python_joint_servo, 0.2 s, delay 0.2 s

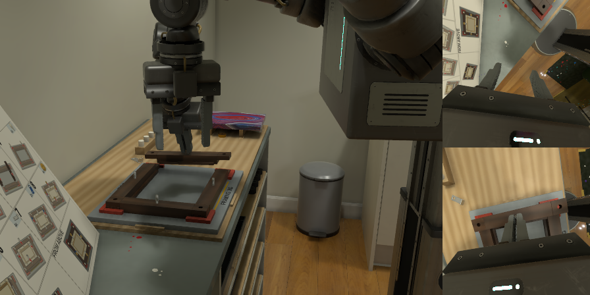R joints 106 0 -127 105 -73 17 104, 444 -163 91, -11 -40 -91, -99 15 5, 4. L joints 132 33 -123 134 -61 19 112, 399 235 236, 0 0 -100, -96 -28 0, 62. Torso joints 801. Base. Camera 300 968 472, 5 -95 -32, -100 -5 1
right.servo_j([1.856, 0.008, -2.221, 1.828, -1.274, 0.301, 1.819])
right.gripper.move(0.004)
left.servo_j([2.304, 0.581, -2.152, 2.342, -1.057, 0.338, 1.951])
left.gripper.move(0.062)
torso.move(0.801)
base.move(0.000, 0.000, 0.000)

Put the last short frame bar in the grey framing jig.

right.servo_j([1.819, -0.004, -2.237, 1.794, -1.269, 0.279, 1.821])
right.gripper.move(0.000)
